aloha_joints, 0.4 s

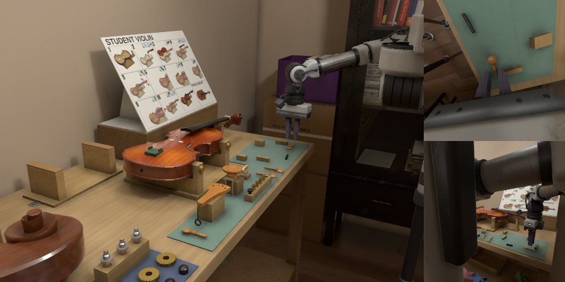R joints 99 103 -99 126 -85 75 128, 549 -231 34, 0 0 -100, 98 -20 0, 16. Torso joints 628. Base. Camera 342 1081 464, 34 -88 -33, -93 -36 0
[1.723, 1.791, -1.735, 2.207, -1.484, 1.309, 2.231, 0.15, 0.628, 0.000, 0.000, 0.000]

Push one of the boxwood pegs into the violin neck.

[1.713, 1.770, -1.775, 2.204, -1.523, 1.289, 2.248, 0.15, 0.628, 0.000, 0.000, 0.000]
